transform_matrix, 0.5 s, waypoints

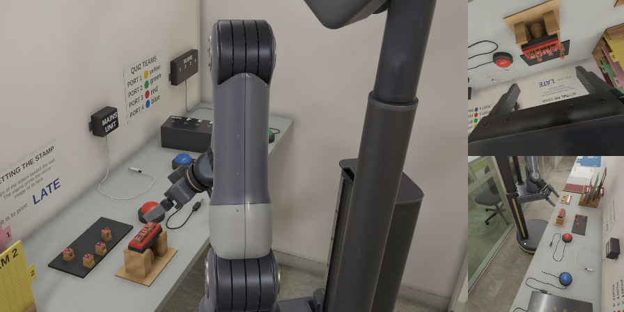R 166 -372 203, 60 -39 -70, 55 84 0, 110. Base. Camera 215 592 853, -20 -86 -48, -98 21 3
matrix: -0.583 0.549 0.599 0.166 0.386 0.836 -0.389 -0.372 -0.715 0.005 -0.699 0.203; gripper: 0.110
base: 0.000 0.000 0.000

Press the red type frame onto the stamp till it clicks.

done
